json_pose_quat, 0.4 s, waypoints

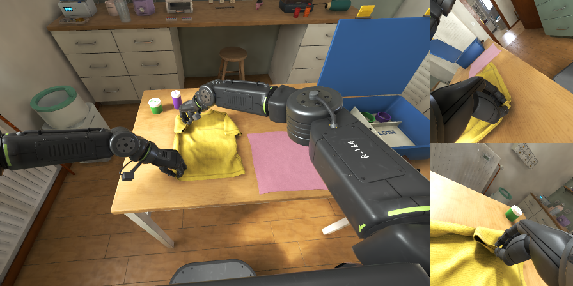R 638 60 35, 0 6 -100, 60 80 5, 0, tips 13 38 102, 19 47 105, 3 45 105, -11 41 102, -23 43 92. L 420 102 16, 0 -4 -100, -3 100 -4, 0, tips 13 -36 102, 17 -48 105, 3 -48 104, -11 -45 102, -24 -47 92. Base. Camera 130 -4 541, 62 -5 -79, -8 -100 0
{"right": {"position": [0.638, 0.060, 0.035], "rotation": [0.008, -0.319, -0.947, -0.029], "gripper": 0.000, "thumb": [0.013, 0.038, 0.102], "index": [0.019, 0.047, 0.105], "middle": [0.003, 0.045, 0.105], "ring": [-0.011, 0.041, 0.102], "little": [-0.023, 0.043, 0.092]}, "left": {"position": [0.420, 0.102, 0.016], "rotation": [0.001, 0.017, -1.000, 0.020], "gripper": 0.000, "thumb": [0.013, -0.036, 0.102], "index": [0.017, -0.048, 0.105], "middle": [0.003, -0.048, 0.104], "ring": [-0.011, -0.045, 0.102], "little": [-0.024, -0.047, 0.092]}, "base": [0.000, 0.000, 0.000]}

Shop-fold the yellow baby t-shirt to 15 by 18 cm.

{"right": {"position": [0.638, 0.049, 0.060], "rotation": [0.009, -0.318, -0.947, -0.029], "thumb": [0.014, 0.048, 0.097], "index": [0.017, 0.037, 0.101], "middle": [0.004, 0.043, 0.103], "ring": [-0.011, 0.042, 0.102], "little": [-0.024, 0.044, 0.092]}, "left": {"position": [0.420, 0.096, 0.024], "rotation": [0.001, 0.017, -1.000, -0.006], "gripper": 0.001, "thumb": [0.014, -0.043, 0.100], "index": [0.017, -0.042, 0.102], "middle": [0.003, -0.046, 0.103]}}
